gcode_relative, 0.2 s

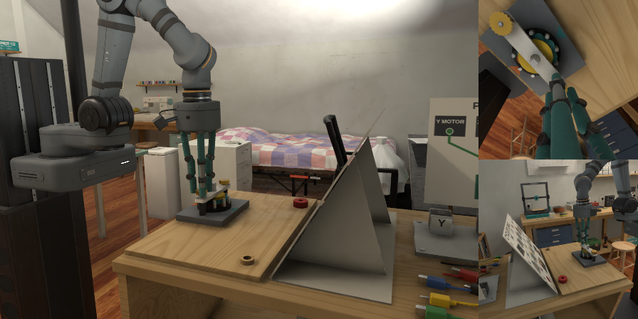R 479 -8 96, 0 0 -100, 100 9 0, 25. Base. Camera 891 -716 330, -40 90 -20, 92 40 -2

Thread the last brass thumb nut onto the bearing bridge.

G91 G1 X0.1 Y-0.1 Z-3.4 A0.0 B0.0 C0.0 S20.4
